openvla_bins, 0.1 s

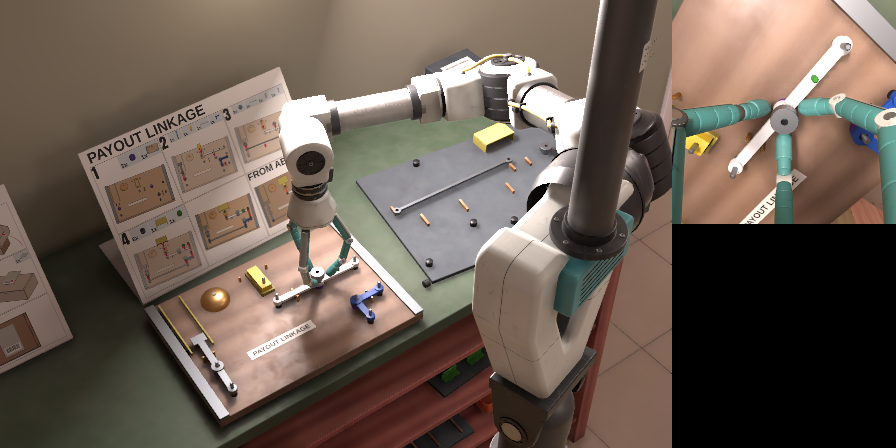R -34 88 1835, 5 72 69, 66 50 -56, 29, tips 0 -21 199, 18 11 199, -18 10 200. Base. Camera 1395, -4 -72 -70

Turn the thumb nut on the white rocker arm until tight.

128 129 128 125 96 97 42 128 128 128 128 128 128 128 128 128 128 128 128
